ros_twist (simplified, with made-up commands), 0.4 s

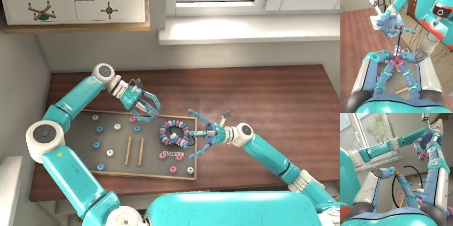R 389 74 199, -18 92 35, 39 40 -83, 6, tips 0 -9 123, 75 0 122, 0 10 123, -75 0 122. L 460 194 218, -39 -81 -43, -75 1 66, 21, tips 0 19 123, 17 0 122, 0 -16 122, -18 0 122. Base. Camera -138 196 1080, 57 -5 -82, -3 -100 4

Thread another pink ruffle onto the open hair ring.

right_twist: {linear: {x: 0.000, y: 0.000, z: 0.000}, angular: {x: 0.00, y: 0.00, z: 0.00}}
right_gripper: {position: 0.000}
right_thumb: {thumb_x: 0.000, thumb_y: 0.000, thumb_z: 0.000}
right_index: {index_x: 0.000, index_y: 0.000, index_z: 0.000}
right_middle: {middle_x: 0.000, middle_y: 0.000, middle_z: 0.000}
right_ring: {ring_x: 0.000, ring_y: 0.000, ring_z: 0.000}
left_twist: {linear: {x: -0.116, y: -0.187, z: 0.045}, angular: {x: -0.97, y: 0.29, z: -0.26}}
left_gripper: {position: 0.006}
left_thumb: {thumb_x: 0.000, thumb_y: 0.000, thumb_z: 0.000}
left_index: {index_x: 0.000, index_y: 0.000, index_z: 0.000}
left_middle: {middle_x: 0.000, middle_y: 0.000, middle_z: 0.000}
left_ring: {ring_x: 0.000, ring_y: 0.000, ring_z: 0.000}
cmd_vel: {linear: {x: 0.000, y: 0.000}, angular: {z: 0.000}}
